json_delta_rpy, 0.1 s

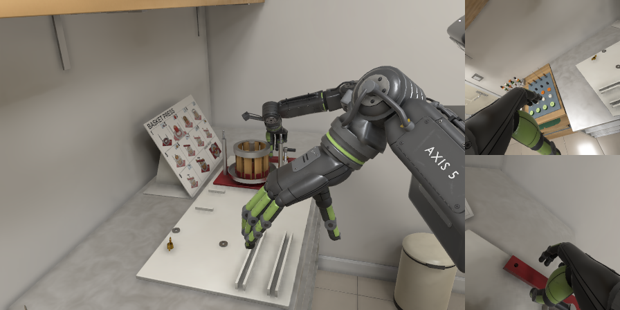R 428 -700 58, 0 -1 -100, -22 -98 1, 54, tips 15 13 124, 24 81 125, 6 81 125, -10 40 66, -21 39 60. L 404 246 318, 0 -1 -100, -100 -1 0, 96, tips 15 12 123, 21 -106 124, 4 -106 125, -13 -107 122, -28 -104 102. Base. Camera 436 693 626, 10 -92 -39, -99 -10 -4

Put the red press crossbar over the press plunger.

{"right": {"position": {"x": 0.0, "y": 0.4, "z": -7.8}}}
